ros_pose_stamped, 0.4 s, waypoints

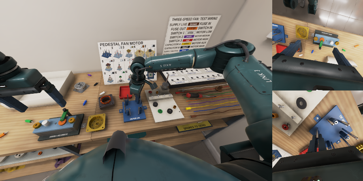R 452 -82 67, 0 0 -100, -87 50 0, 7. L 334 260 229, 0 0 -100, 0 100 0, 110. Base. Head -10 45. Camera 110 -13 474, 70 -12 -71, -17 -99 0
right_pose: {position: {x: 0.4524, y: -0.0816, z: 0.0670}, orientation: {x: -0.499, y: 0.867, z: -0.002, w: 0.001}}
right_gripper: {position: 0.0072}
left_pose: {position: {x: 0.3336, y: 0.2601, z: 0.2295}, orientation: {x: 0.001, y: 1.000, z: -0.002, w: 0.002}}
left_gripper: {position: 0.1100}
base: {forward: 0.0000, left: 0.0000, turn_left: 0.000}
head: {pan: -0.166, tilt: 0.785}

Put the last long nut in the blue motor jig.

right_pose: {position: {x: 0.4523, y: -0.0816, z: 0.0675}, orientation: {x: -0.498, y: 0.867, z: -0.001, w: 0.001}}
right_gripper: {position: 0.0222}
left_pose: {position: {x: 0.3333, y: 0.2603, z: 0.2298}, orientation: {x: 0.002, y: 1.000, z: -0.008, w: 0.001}}
base: {forward: 0.0002, left: 0.0002, turn_left: 0.000}
head: {pan: -0.165, tilt: 0.785}
